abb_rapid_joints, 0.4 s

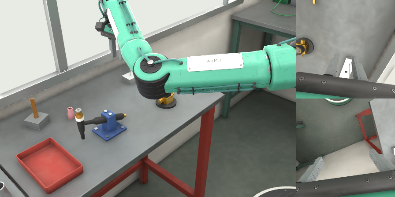R joints 113 16 -91 84 -69 97 -110, 578 2 311, 0 0 -100, 0 100 0, 110. L joints 76 55 -57 74 76 -108 -57, 658 504 171, 0 0 -100, 94 33 0, 30. Torso joints 577. Camera -323 984 698, 71 -44 -55, -54 -84 -2
T_ROB_R: MoveAbsJ [112.8,15.6,-90.9,84.4,-68.7,97.2,-109.9], vmax, fine, tool0;
T_ROB_R: g_MoveTo 110.0;
T_ROB_L: MoveAbsJ [76.2,55.4,-56.7,74.3,75.8,-108.3,-56.5], vmax, fine, tool0;
T_ROB_L: g_MoveTo 30.3;
Set_torso [576.6];

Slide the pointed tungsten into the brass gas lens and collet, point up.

T_ROB_R: MoveAbsJ [112.9,15.5,-90.9,84.5,-68.6,97.2,-109.8], vmax, fine, tool0;
T_ROB_L: MoveAbsJ [78.7,43.5,-58.6,65.2,72.0,-106.9,-45.7], vmax, fine, tool0;
